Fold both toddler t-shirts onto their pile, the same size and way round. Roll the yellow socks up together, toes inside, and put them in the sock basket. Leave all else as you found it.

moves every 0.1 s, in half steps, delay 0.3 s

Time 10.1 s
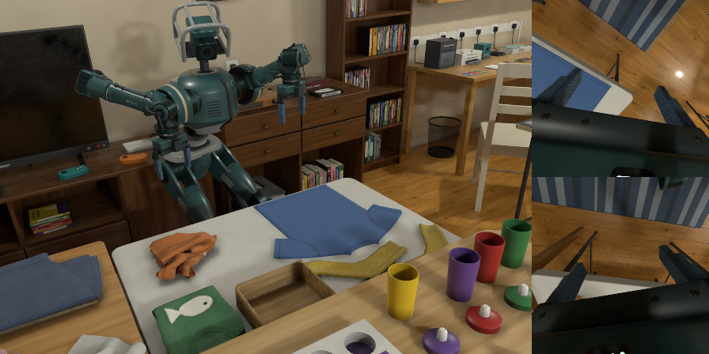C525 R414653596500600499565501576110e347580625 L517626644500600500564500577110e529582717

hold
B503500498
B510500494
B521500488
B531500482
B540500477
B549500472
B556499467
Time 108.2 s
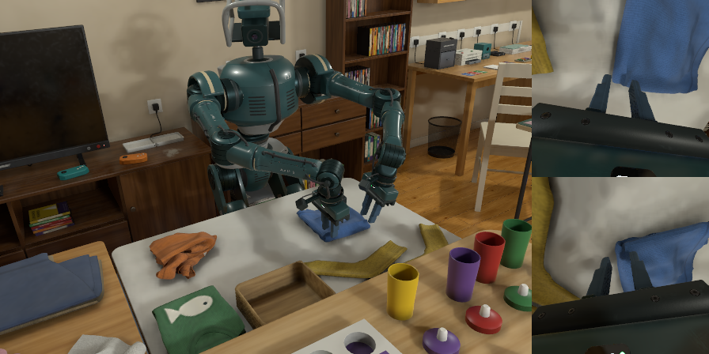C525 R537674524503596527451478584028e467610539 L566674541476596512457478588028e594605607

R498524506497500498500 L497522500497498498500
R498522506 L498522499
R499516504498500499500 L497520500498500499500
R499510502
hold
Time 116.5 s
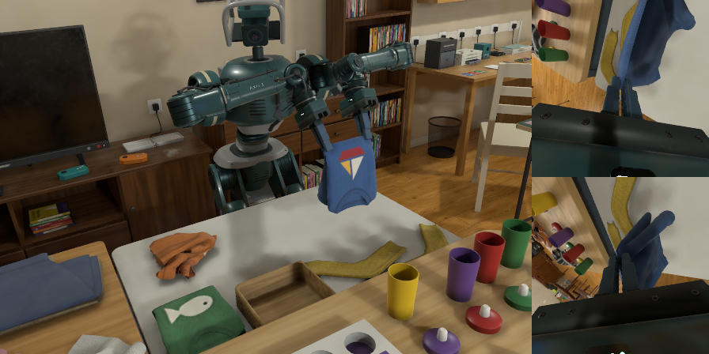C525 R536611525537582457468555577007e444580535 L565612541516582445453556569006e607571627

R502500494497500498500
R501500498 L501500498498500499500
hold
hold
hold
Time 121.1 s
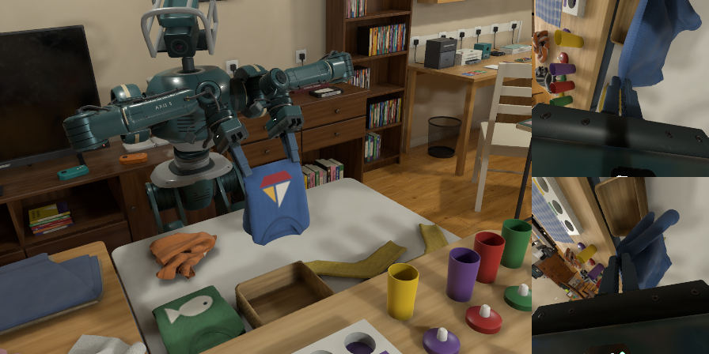C525 R483611489539580454470558575007e389580500 L511611506518580442454559566006e551571593

B501492501
B501492501
B501491500
B500490500
B500490500
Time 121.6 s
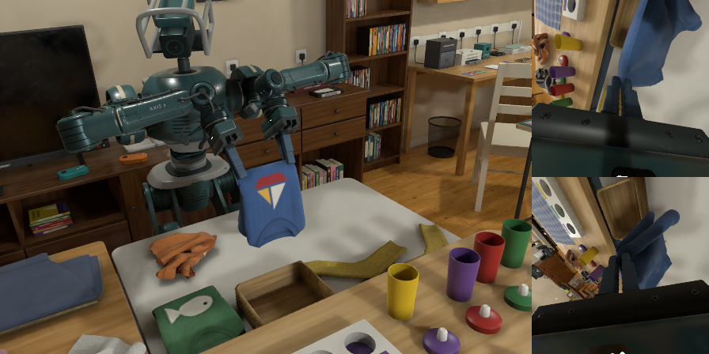C525 R480611487539580454469558575007e386580498 L508611504518580442454559566006e548571591

B501490500
B501490500
B501489500
B501489500
B501489500
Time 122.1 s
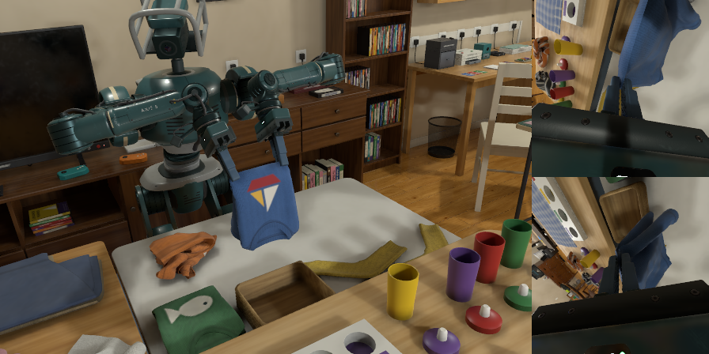C525 R475611484539580454469558575007e381580495 L504611501518580442454559566006e543571588

B501489500
B500489500
B500490501
B501490501
B501491500
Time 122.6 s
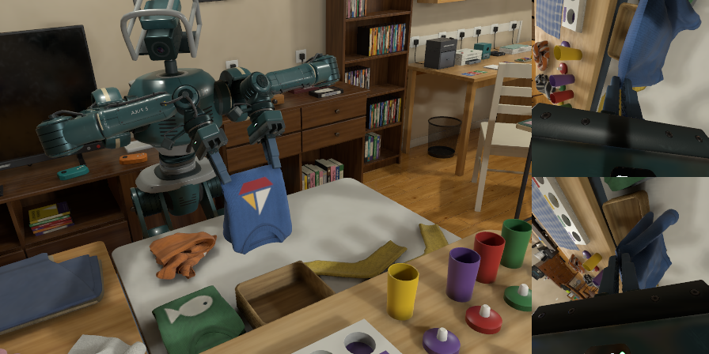C525 R470611481539580454469558575007e376580491 L498611497518580442454559566006e538571585

B501491500
B500491500
B500492500
B500493500
B501494500
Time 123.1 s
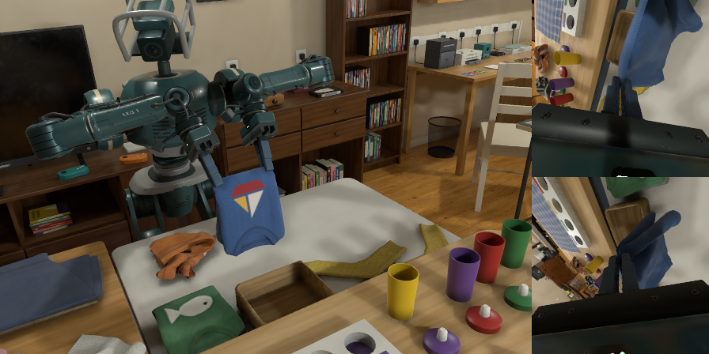C525 R466611478539580454469558575007e372580489 L494611495518580442453559566006e534571583

B501494500
B501495500
B500496500
B500497500
hold
